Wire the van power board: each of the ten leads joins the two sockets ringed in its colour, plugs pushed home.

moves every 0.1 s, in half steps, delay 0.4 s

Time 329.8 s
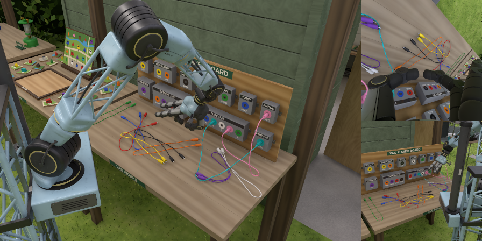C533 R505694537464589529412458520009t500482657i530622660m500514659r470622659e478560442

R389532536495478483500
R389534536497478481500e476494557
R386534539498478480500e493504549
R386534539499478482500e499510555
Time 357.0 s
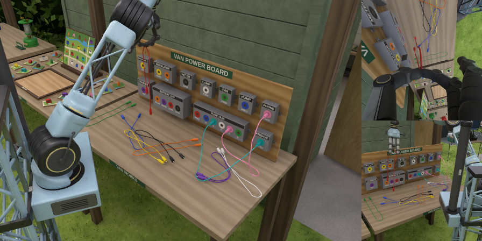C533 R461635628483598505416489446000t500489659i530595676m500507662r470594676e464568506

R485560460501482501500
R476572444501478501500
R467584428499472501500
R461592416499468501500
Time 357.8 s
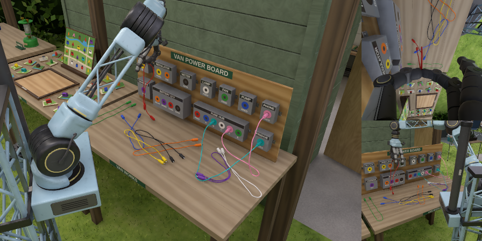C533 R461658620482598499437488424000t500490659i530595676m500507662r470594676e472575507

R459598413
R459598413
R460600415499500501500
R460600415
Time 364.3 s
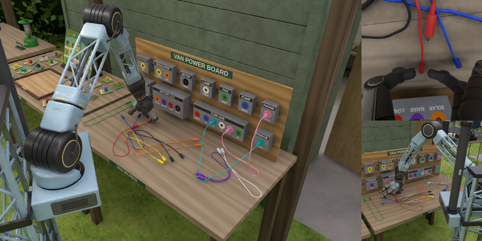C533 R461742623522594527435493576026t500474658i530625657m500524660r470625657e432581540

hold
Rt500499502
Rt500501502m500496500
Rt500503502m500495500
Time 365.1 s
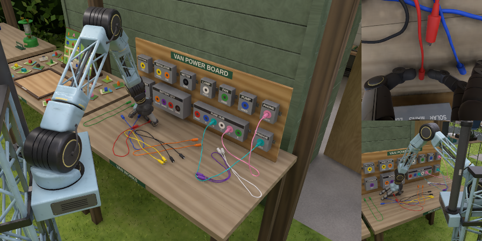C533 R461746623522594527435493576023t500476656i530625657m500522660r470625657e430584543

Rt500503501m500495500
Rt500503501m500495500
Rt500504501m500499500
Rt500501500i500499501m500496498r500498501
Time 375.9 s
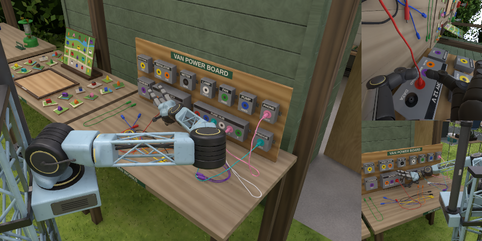C533 R478717607461542582469410531019t500478658i530624657m500520660r470624657e526653444

R479500498485500487500
R479498498486500488500
R479500498486502488500
R479502498485502487500
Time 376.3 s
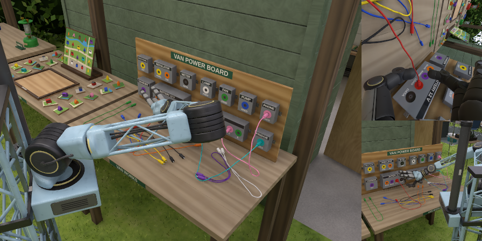C533 R472714598466552578462416539026t500474658i530624657m500524660r470624657e522628443

R479500500487502485500
R480502505485502487500
R480506508485502487500e415412585
R478506509485500487500e410420585
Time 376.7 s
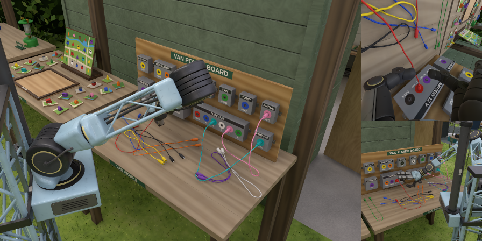C533 R467715598472562573455424547026t500474658i530624657m500524660r470624657e513603457

R478506509485500487500e408428581
R480504510485502487500e407436576
R480506510485504487500e406446572
R478504509487502485500
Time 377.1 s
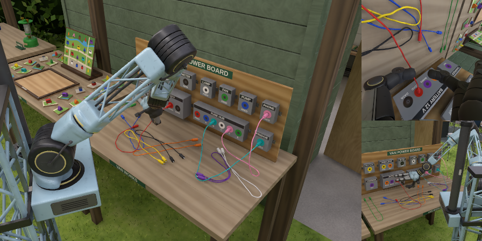C533 R463716599478571567449434555026t500474658i530624657m500524660r470624657e497583473

R480506508487502485500
R481506506485502487500
R481508509485502487500
R481506509485502487500
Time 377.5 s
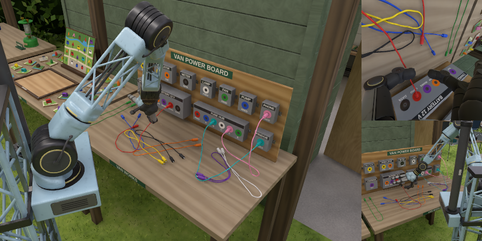C533 R459718601486579559444444562026t500474658i530624657m500524660r470624657e479571489

R480506508486502488500
R481506509486502488500
R483508508486502488500
R481506509485500487500
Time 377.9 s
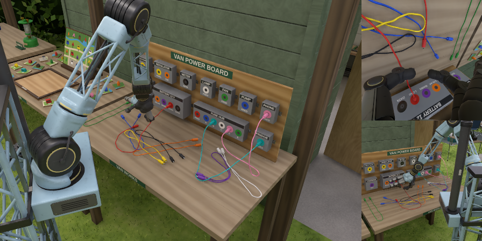C533 R455719602494586551440456567026t500474658i530624657m500524660r470624657e461564501

R478510509485502487500
R477516510485502487500e424504547
R473522511484502485500e433512548
R474522510484502485500e438516545
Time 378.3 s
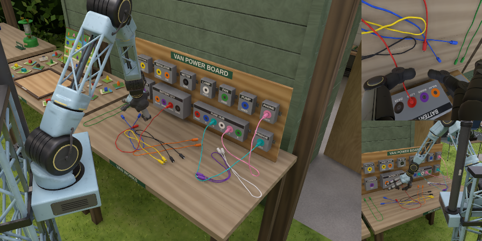C533 R451721604502591542438468571026t500474658i530624657m500524660r470624657e446561511

R474522510484502485500e444518543
R473530511486502488500e450524546
R474546513e457532550
R483548511497500497500e467532544
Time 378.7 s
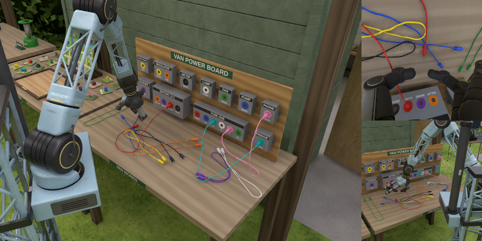C533 R446725606512594532436483575026t500474658i530624657m500524660r470624657e432562520

R491540502e476524533
R499522499e486514518
R499508499e493504507
Re497500500
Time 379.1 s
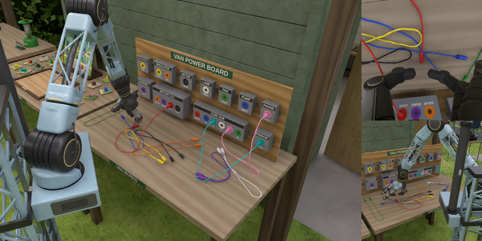C533 R441733609518595524436493577026t500474658i530624657m500524660r470624657e422567529

hold
hold
hold
hold
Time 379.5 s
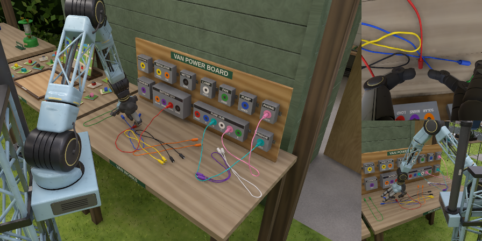C533 R440737609518595524436493576026t500474658i530624657m500524660r470624657e419570534

R500498500
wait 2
R500500500
hold
R501502501
R510510508500500503500
R515520513498498507500
R519528515497498508500
R518530514
R508526509500500503500
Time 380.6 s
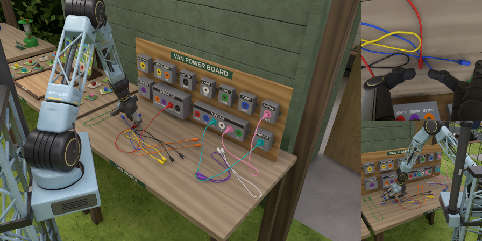C533 R440737609518595524436493576026t500474658i530624657m500524660r470624657e419571534

R503522503500500503500
R501514499
R501508499
hold
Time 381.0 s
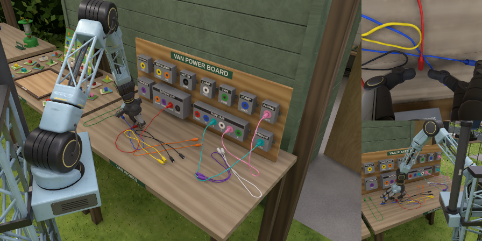C533 R444743612514596523436492576026t500474658i530624657m500524660r470624657e429576537

R500500500
Rt500501500m500499500
R500500500t500505500m500496500
Rm500495500
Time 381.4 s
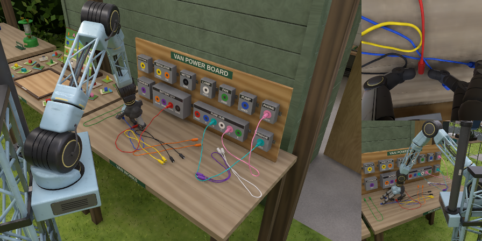C533 R444746612513597522436491576026t500474658i530624657m500524660r470624657e430578538

Rt500505500m500495500
Rm500495500
Rt500503500m500495500
Rt500503500m500495500
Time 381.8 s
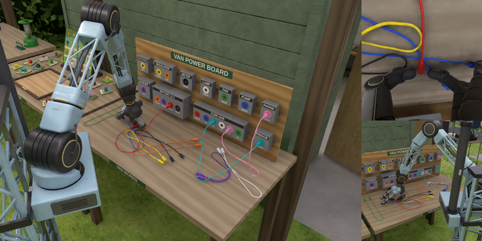C533 R444746612513597522436491576022t500476658i530624657m500522660r470624657e430578539

Rt500504500m500495500
Rt500504500m500495500
Rt500500499m500499499
Rt500502498i500498502m500495497r500498502
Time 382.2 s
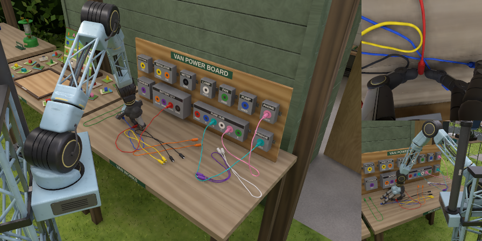C533 R444746612513597522436491576013t500480658i530624657m500516660r470624657e430578539

Rt500503498i500493506m500494497r500494505
Rr500493506
Ri500493506r500494505
Ri500492506r500493505
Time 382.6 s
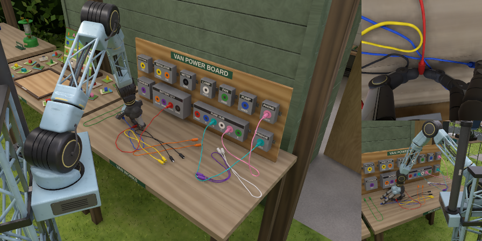C533 R444746612513597523436491576009t500481658i530624657m500514661r470625657e430578538

hold
Rr500495503
Ri500493505r500495503
hold
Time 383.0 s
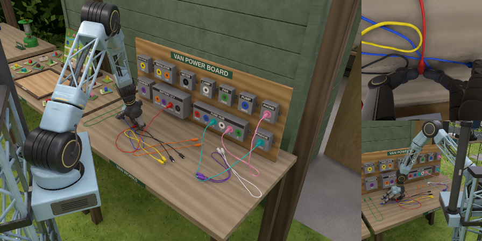C533 R444746612513597523436490576007t500482658i530621660m500513660r470618663e430578538

Ri500494504r500496502
hold
R504498502499504499500
R514490506499510499500
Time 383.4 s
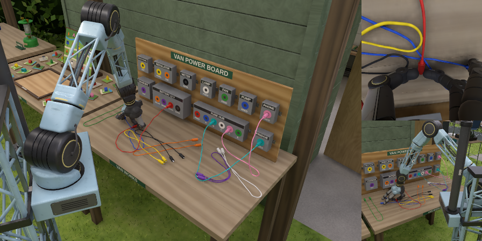C533 R444746612513597523436491576007t500482658i530612667m500513660r470611667e430578538

R525488512499518499500
R536492516499526499500t500504498m500494497r500500501
R536500516500528500500i500497502r500498502
R526508514500522500500t500505498i500495503m500493497r500495503
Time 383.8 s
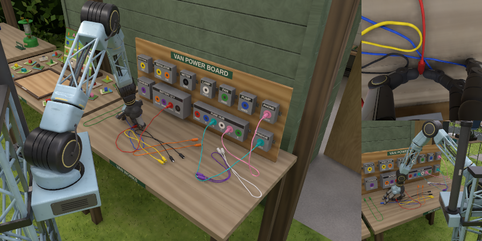C533 R445745612514597522437491577007t500482658i530609669m500512660r470607669e430578538

R518512508500514500500t500503499i500497502m500496498r500497502
Rt500501500i500501499m500499500r500501499
R504504502t500499500i500501499m500501500r500504498
R503504500499502499500r500503498
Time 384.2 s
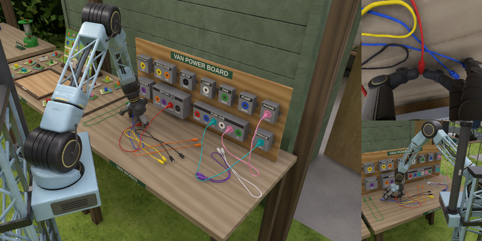C533 R452744616517597519452492587007t500482658i530607670m500512660r470607670e431580539

R500502500t500498500m500501500
Rt500498500m500502500
Rt500494500i500499501m500505500
Rt500491500i500505497m500511500r500508495
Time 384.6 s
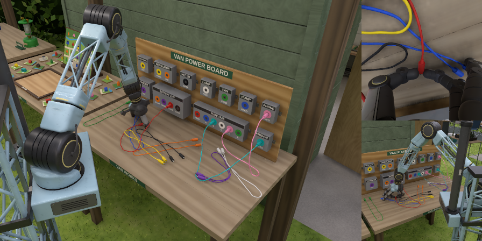C533 R453745617517597519456491589008t500482658i530608669m500513660r470607670e431581541

Rt500493500i500507495m500509500r500512492
Rt500497500i500509494r500513491
Ri500513490m500502500r500509493
Rt500501500i500509493r500506495
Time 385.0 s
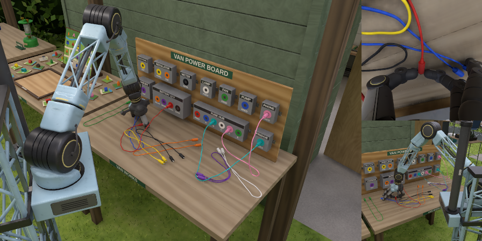C533 R453746616518597518456491589015t500478658i530609668m500516660r470608669e431581541

R500494500
R500480500r500502498
R496466496
R488460492
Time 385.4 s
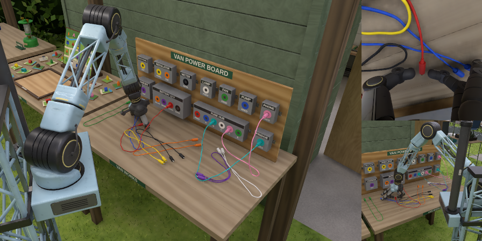C533 R453746616518597518456492590027t500473658i530622660m500524660r470622659e431582541

R479466489r500503497
R479478489
R483488491
hold
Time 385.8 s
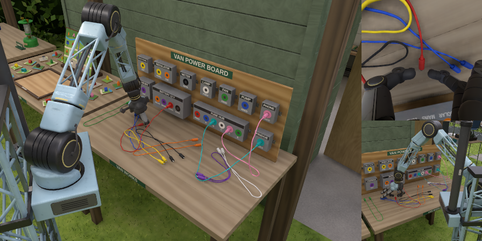C533 R453741616518597518456492590026t500474658i530624658m500524660r470622659e431579539

hold
hold
hold
R499510499500498497500
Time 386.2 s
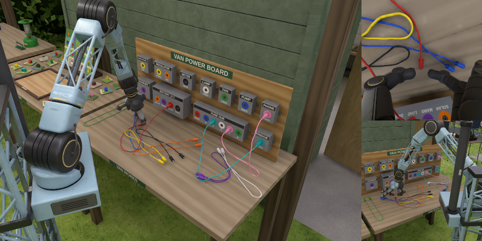C533 R449736614518597518456492589026t500474658i530624658m500524660r470622659e428575536

R499520499502496493500
R497530500502496493500
R499532501502496493500
R501530501
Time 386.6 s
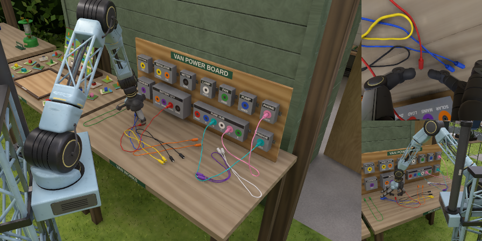C533 R449737614518597518456492589026t500474658i530624658m500524660r470622659e428575536

R500526500
R501518499
R500512497501500499500
R497506500
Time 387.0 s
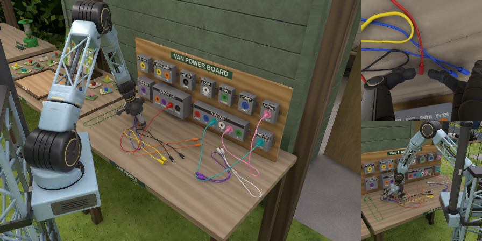C533 R449743614522596519453493588026t500474658i530624658m500524660r470622659e422578540

hold
R500506500
Rt500502501m500496500r500502498
Rt500504501m500495500
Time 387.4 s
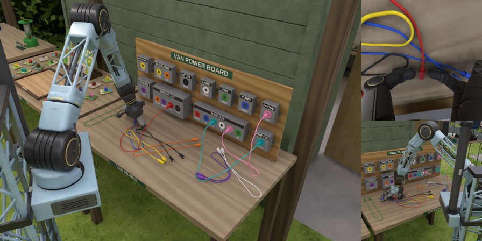C533 R449746614523595520453493588026t500475657i530624658m500524660r470622659e419580543

Rm500495500
Rm500495500r500503497
Rt500503501m500495500
Rm500495500
Rt500503501m500495500
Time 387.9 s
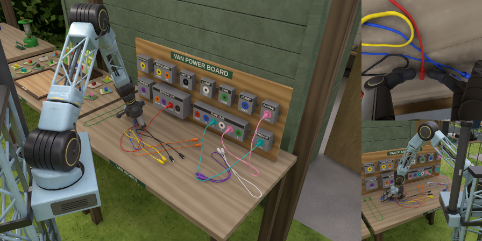C533 R449746614523595519453494588022t500476657i530624658m500521660r470622660e419580543

Rt500503501m500495500
Rt500504501m500498500
Rt500501500m500497498
Rt500504498i500497502m500492495r500501499
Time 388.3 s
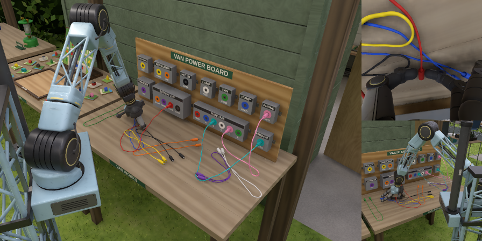C533 R449746614523595519453494588014t500479657i530624658m500516660r470621660e419580543

Rt500506497i500493506m500487493r500496503
Ri500492506r500493506
Rt500506498i500492506r500493506
Ri500492506r500495504
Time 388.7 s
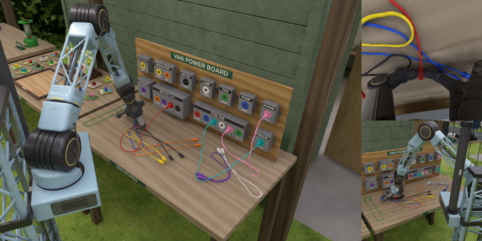C533 R449746614523595520453493588010t500480658i530624658m500514661r470621660e419580543

Rt500507498i500492506m500488494r500495503
hold
Ri500492506r500497502
Rt500507497r500494504
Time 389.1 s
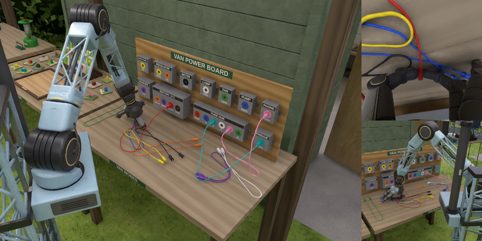C533 R448746614523595520453493588007t500481657i530619662m500512660r470614666e419580543

hold
R501504499t500510496i500492506m500484491r500497502
R501492499t500516491m500474482r500500499
R500476497t500522486m500466473r500500499
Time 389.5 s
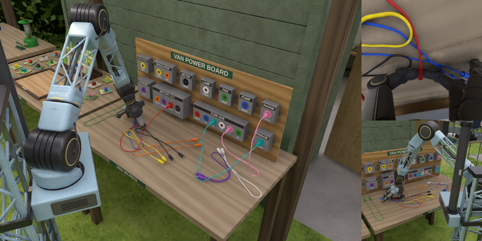C533 R448746614522595521453492588007t500481657i530616664m500511660r470609669e419580543

R495450491t500522486m500465472r500498501
R485430484t500520488i500496502m500468476r500492504
R470414467t500517490i500496503m500473480e499434436
R465410450500500500500t500514493i500494503m500477485r500491504e494426422
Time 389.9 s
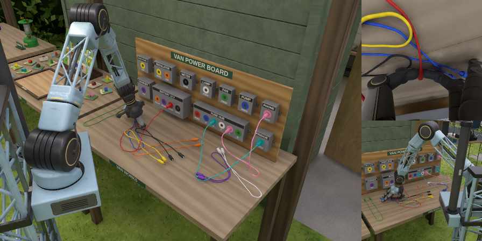C533 R448746615522595521453492588006t500481657i530614666m500511660r470607671e419580542

R490412433507496505500t500514492i500494503m500476484r500493503e510422407
R523426427512492510500t500516490i500497501m500473481r500494503e530428399
R538454444512492510500t500519488i500497501m500470477
R535482468511494509500t500521487i500496502m500467474r500499500
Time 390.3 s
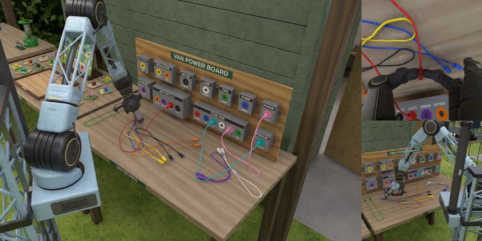C533 R445732611523595520453492588006t500482657i530606671m500511661r470601674e419570533

R531498483510496508500i500495502
R532498484510496508500t500518489i500495502m500470478r500499500e544496477
R531494483510496508500t500516490i500496502m500473481e548496472
R531496483510496508500t500513492i500494502m500478485r500497501e555498469
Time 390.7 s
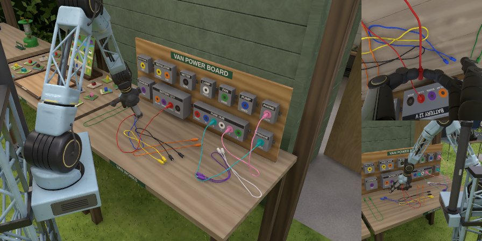C533 R447717598517594528450484585006t500482658i530601674m500511661r470594677e422556515

R531498483510494508500t500511494i500496501m500481488r500499501
R529498484508494506500t500513493i500499500m500478485r500501500
R528498486508496506500t500512493m500479486
R525500486507496507500m500480487
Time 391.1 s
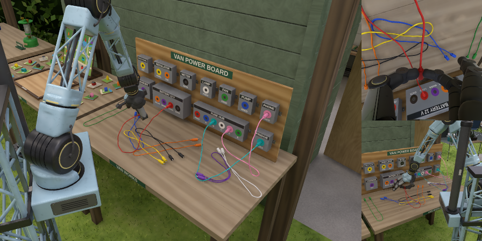C533 R453716595512593536448475582006t500482658i530595676m500512661r470593677e431554509

R526500487508496509500t500511494m500481488
R529500487510496508500t500512493i500501500m500479486r500501499
R526500487508494506500m500480487
R525500488508494506500t500511494m500481488
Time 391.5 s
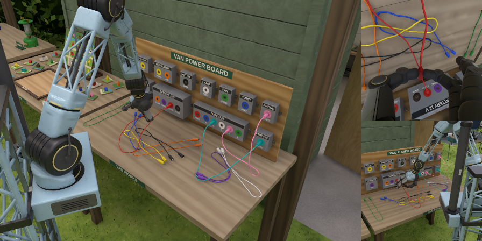C533 R459715591506591542447468578006t500482658i530592677m500511661r470593677e443555502

R526500487510496508500t500512493m500479486
R528502486510496508500t500513492m500477484
R528500486508496509500m500478485
R528500486508494509500t500512493m500479486r500500501
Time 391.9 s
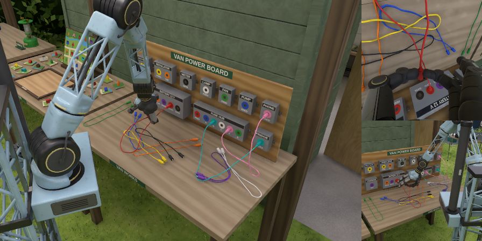C533 R464715589500588547446461574006t500482658i530594677m500512661r470593677e458557493

R530500486508494509500t500514492m500476484
R530500486510494508500t500516490m500473480e577548430
R530500486510494508500t500518488i500501500m500470477e573550428
R530500486508496509500t500519488m500469477e571556427
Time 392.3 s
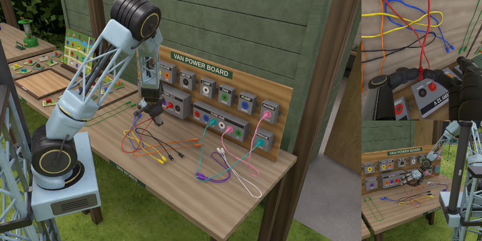C533 R470715586495585552446454570006t500482658i530594677m500511661r470594676e473562482

R530500486509496510500t500516490i500497501m500474481r500498500e567560425
R532500487511494509500t500512493m500478486r500497501
R539500486512492510500t500513493i500498501
R549502485512492513500t500512493m500479486r500500499e574602403
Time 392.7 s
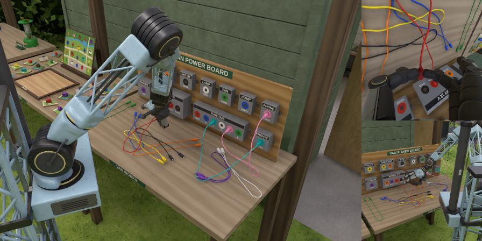C533 R476715583488581557445447565006t500482658i530594677m500511661r470594677e488572467

R552502485513492515500t500515491i500502499m500475483r500502499e567606407
R549500488513492515500t500517490m500472480e555606415
R557504494513492515500t500515491m500474482e547606427
R573510509515492516500t500517489m500471479e543612452
